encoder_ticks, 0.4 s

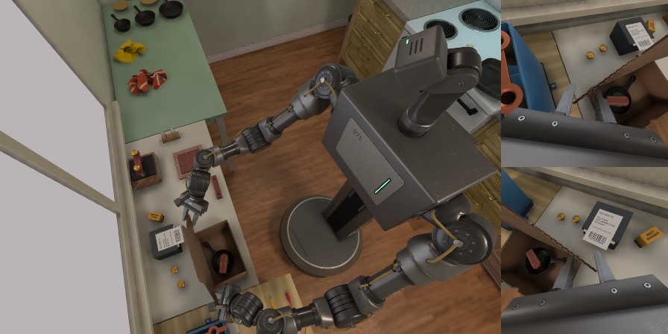R joints 34 15 -10 69 -55 -46 -148, 688 -206 162, 53 35 -77, 56 -83 0, 35. L joints 38 8 -20 65 -48 -47 -148, 697 109 162, 51 -39 -77, -61 -80 0, 34. Torso joints 919. Base. Camera 533 172 1220, -15 -42 -90, -90 42 -4
2437,2216,1929,2836,1420,1523,360,35,2481,2144,1816,2787,1500,1518,360,34,919,0,0,2048

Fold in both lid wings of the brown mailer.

2348,2195,1893,2995,1567,1393,448,26,2403,2136,1758,2936,1658,1390,445,25,919,0,0,2048
